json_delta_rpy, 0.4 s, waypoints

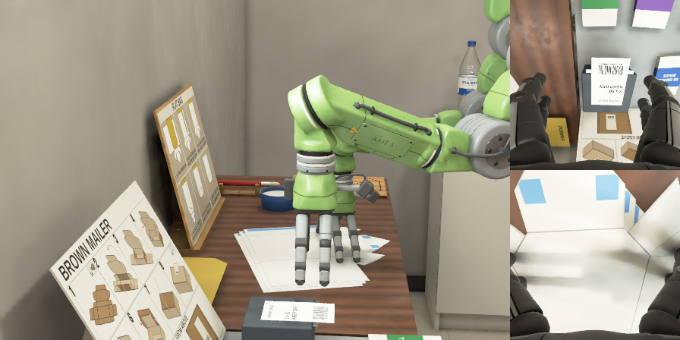R 373 -194 -6, 1 0 -100, -24 97 0, 126, tips 18 -101 127, 18 102 129, -18 102 128, -18 -103 128. L 409 321 151, 0 0 -100, 0 100 0, 126, tips 18 74 147, 18 -74 147, -18 -74 147, -18 74 147. Base. Camera 374 1618 617, 10 -97 -24, -100 -10 0

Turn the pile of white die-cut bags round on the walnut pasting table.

{"right": {"position": {"x": 5.7, "y": 19.1, "z": -7.2}, "rotation": {"roll": -0.4, "pitch": 0.4, "yaw": -15.8}, "thumb": {"thumb_x": 0.1, "thumb_y": -0.6, "thumb_z": 0.3}, "index": {"index_x": 0.0, "index_y": 0.1, "index_z": 0.1}, "middle": {"middle_x": 0.0, "middle_y": -1.2, "middle_z": 1.4}, "ring": {"ring_x": 0.0, "ring_y": 3.1, "ring_z": 2.0}}, "left": {"position": {"x": 0.2, "y": -0.2, "z": -0.8}, "rotation": {"roll": 0.0, "pitch": 0.1, "yaw": -0.2}, "thumb": {"thumb_x": 0.0, "thumb_y": 0.1, "thumb_z": 0.0}, "ring": {"ring_x": 0.0, "ring_y": 0.1, "ring_z": 0.0}}, "base": {"forward": -0.2, "left": -0.5, "turn_left": 0.0}}
